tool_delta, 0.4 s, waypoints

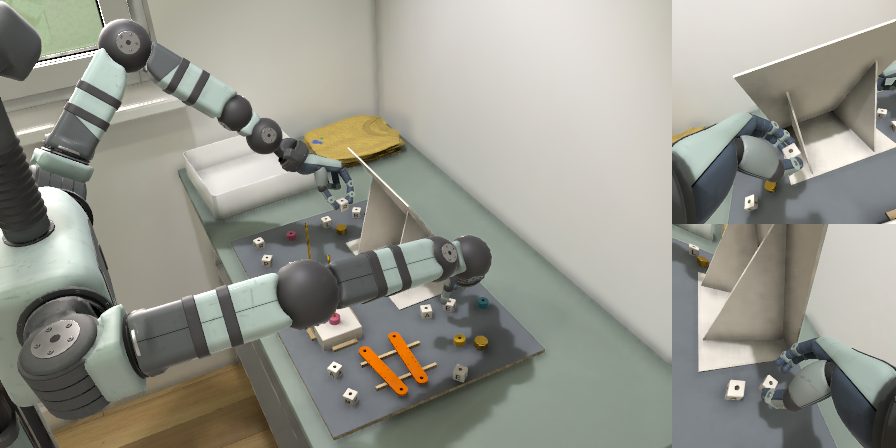R 149 812 903, -23 97 11, 43 0 90, 33, tips 12 17 105, 20 62 106, 6 62 106, -9 34 55. L -41 731 1097, 31 85 -43, -82 1 -57, 16, tips 13 -26 105, 20 -54 106, 5 -54 105, -9 -35 48. Base. Camera 1629, -4 58 81, 100 7 0

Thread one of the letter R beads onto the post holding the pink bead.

R496504502500500500501t500500500i500500500m500501500r500501500 L575565489496499505486t500498499i500501499m500503500r500501503 B500500500
